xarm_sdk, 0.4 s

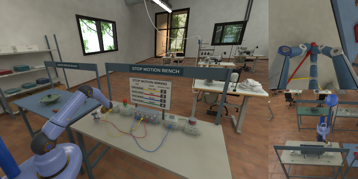R 564 158 910, -5 71 -71, 83 42 36, 7, tips 0 -15 145, 3 2 139, -13 9 145. Base. Camera -164 -641 1604, 83 41 -37, 42 -91 -5
arm.set_servo_cartesian([564.0, 157.6, 910.1, 152.7, -37.5, 134.1])
arm.set_gripper_position(41)
arm.move_thumb(0.0, -14.6, 144.6)
arm.move_index(3.3, 1.5, 139.3)
arm.move_middle(-13.2, 9.1, 145.3)
base.move(0.0, 0.0, 0.0)

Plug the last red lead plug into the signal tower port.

arm.set_servo_cartesian([573.0, 131.2, 934.1, 151.7, -38.7, 118.6])
arm.set_gripper_position(0)
arm.move_thumb(-1.0, -0.7, 136.6)
arm.move_index(2.3, 1.5, 139.3)
arm.move_middle(2.8, -8.4, 131.7)
